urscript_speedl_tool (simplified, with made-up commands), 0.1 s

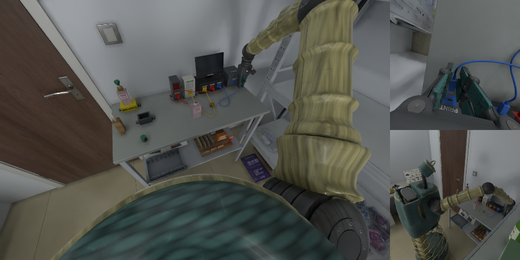R 337 560 872, 1 100 1, -93 1 -37, 16. Base. Head -20 52. Camera 614, 0 79 62, 100 0 0

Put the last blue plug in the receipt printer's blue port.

speedl(in_tool([-0.010, 0.005, 0.006, 0.00, 0.00, 0.00]), a=5)
rq_move(255)
set_base([0.000, 0.000, 0.00])
set_head([0.00, 0.00])
